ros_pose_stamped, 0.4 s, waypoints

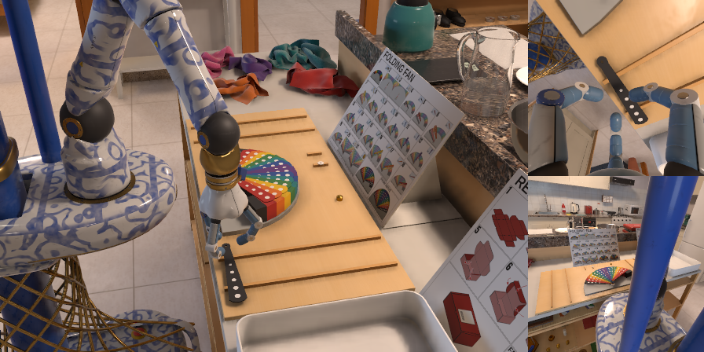R 311 -270 861, 1 2 -100, 48 -88 -1, 40, tips 0 -28 133, 24 14 132, -24 14 133. Base. Camera 216 -1170 1573, 16 84 -52, 98 -20 -2
pose: {position: {x: 0.3113, y: -0.2704, z: 0.8615}, orientation: {x: -0.969, y: -0.248, z: -0.005, w: 0.008}}
gripper: {position: 0.0400}
thumb: {thumb_x: 0.0000, thumb_y: -0.0278, thumb_z: 0.1330}
index: {index_x: 0.0243, index_y: 0.0143, index_z: 0.1324}
middle: {middle_x: -0.0243, middle_y: 0.0140, middle_z: 0.1325}
base: {forward: 0.0000, left: 0.0000, turn_left: 0.000}

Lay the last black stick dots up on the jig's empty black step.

pose: {position: {x: 0.3071, y: -0.2883, z: 0.8382}, orientation: {x: -0.974, y: -0.227, z: -0.001, w: 0.000}}
gripper: {position: 0.0399}
thumb: {thumb_x: 0.0000, thumb_y: -0.0272, thumb_z: 0.1330}
index: {index_x: 0.0244, index_y: 0.0141, index_z: 0.1324}
middle: {middle_x: -0.0247, middle_y: 0.0141, middle_z: 0.1324}
base: {forward: 0.0002, left: -0.0001, turn_left: 0.000}
